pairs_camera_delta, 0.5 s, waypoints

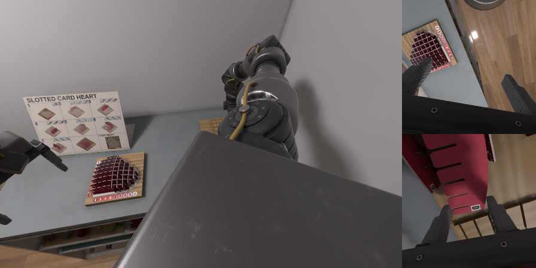R 168 -92 975, 3 65 76, 2 76 -65, 55. L -344 115 346, 0 66 75, -41 69 -60, 110. Base. Head -66 49. Camera 730, 0 -66 -75

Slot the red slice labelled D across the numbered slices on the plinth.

R: position x=-34 y=-23 z=-34 rotation rx=-0.8 ry=-8.9 rz=-10.5 grip=-2 | L: position x=+0 y=+0 z=+0 | base forward=+0 left=+0 turn_left=+0.0
